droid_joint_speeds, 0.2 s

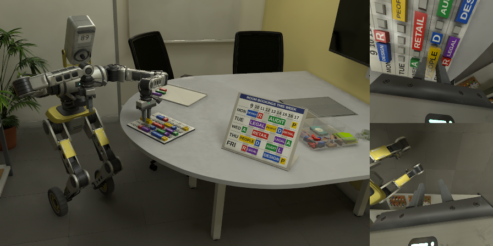R joints 115 36 -86 117 -63 97 8, 329 -98 172, 0 0 -100, 97 -25 0, 35. L joints 81 49 -73 110 -92 102 65, 417 200 54, 0 0 -100, 8 -100 0, 23. Torso joints 226. Base. Camera 1829 -867 896, -64 63 -44, 68 73 4

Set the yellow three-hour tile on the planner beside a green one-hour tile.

[0.00, 0.00, 0.00, 0.00, 0.00, 0.00, 0.00, 0.68, -0.11, 0.02, -0.05, 0.00, -0.11, -0.11, -0.03, 1.00, 0.000, 0.000, 0.000, 0.00]
